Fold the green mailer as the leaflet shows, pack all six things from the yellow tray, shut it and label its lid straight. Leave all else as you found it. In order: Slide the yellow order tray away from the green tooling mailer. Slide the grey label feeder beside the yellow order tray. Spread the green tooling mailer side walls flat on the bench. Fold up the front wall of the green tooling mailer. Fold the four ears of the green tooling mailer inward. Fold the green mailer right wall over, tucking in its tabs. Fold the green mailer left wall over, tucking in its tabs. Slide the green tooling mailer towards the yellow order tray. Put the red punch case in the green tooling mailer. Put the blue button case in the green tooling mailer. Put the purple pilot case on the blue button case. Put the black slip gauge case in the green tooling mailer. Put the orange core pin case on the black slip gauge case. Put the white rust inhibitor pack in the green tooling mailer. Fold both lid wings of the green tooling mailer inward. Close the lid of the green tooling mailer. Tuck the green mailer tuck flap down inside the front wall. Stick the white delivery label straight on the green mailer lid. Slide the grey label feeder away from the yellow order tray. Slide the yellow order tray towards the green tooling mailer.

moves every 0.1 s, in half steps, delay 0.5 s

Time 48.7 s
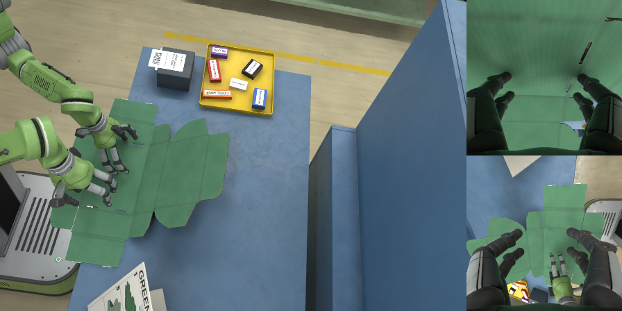C558 R446759372532595497406532509070t518458647i518544647m482547647r482456647e359737375 L457803429543590495510501599106t518561646i518439646m482439647r482561647e372756481

R462574557501500497500 L500524500506498530500
R481574568501500497500 L500526500506500530500t501497501
R492568570501500497500e528508459 L498526501505498528500e540506476
R496554558501500497500 L497526503505498521500i500499500
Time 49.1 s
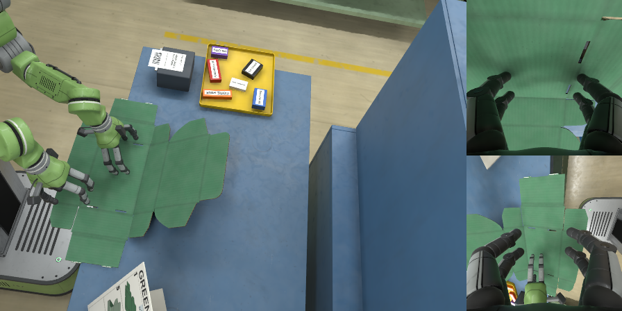C558 R430773379534594496406534509072t518456647i518544647m482544647r482455647e338741369 L457803429534594496510501599106t518560646i518439647m482439647r482561647e376755477

R498536543 L495524504505498515500i500499500
R499518523 L492522503503498509500
hold
Re499508498
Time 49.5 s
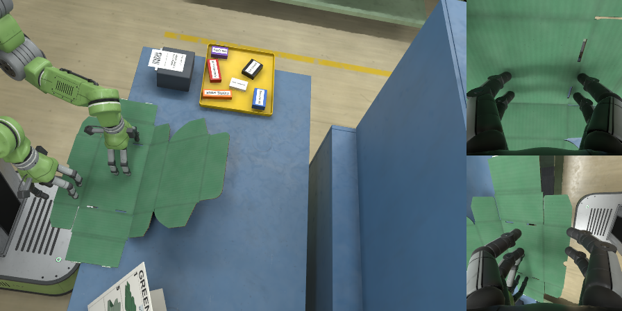C558 R420789390536593496407536509072t518456647i518544647m482544647r482455647e335742352 L458804428514599498511501599106t519561646i518439647m482439647r482561647e385754470

Lt500496501
hold
R501502502499500498500
R494514506499500496500
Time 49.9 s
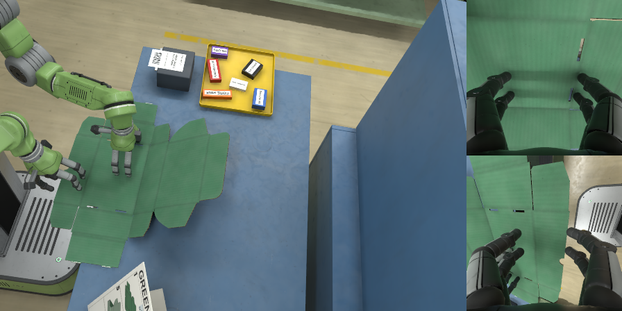C558 R420797399537593496408537509072t518456647i518544647m482544647r482455647e343744347 L459805428502600499510500599106t519561647i518439646m482439647r482561647e392754467

R488530508500502494500 Lt500496501
R494544506499502492500
R503548503499502492500 Lt499497501
R519530500500502494500
